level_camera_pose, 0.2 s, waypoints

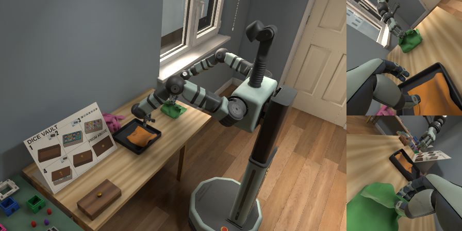R 86 1109 1551, -12 98 -17, -60 -21 -77, 1, tips 13 34 103, 20 47 105, 5 47 104, -8 37 47. L -74 1050 1255, 2 100 8, -26 8 -96, 40, tips 13 -13 105, 20 -66 105, 5 -66 106, -8 -34 55. Base. Camera 1194, 5 62 79, 100 -8 0
R521777638488598483440479423001t500500500i500500500m500500500r500500500 L482763564502600508474508404040t500500500i500500500m500500500r500500500 B500500500

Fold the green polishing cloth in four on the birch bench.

R523780640486597480440476424000t501511496i499492497m500495498 L482763564502600508475508404040r500500499
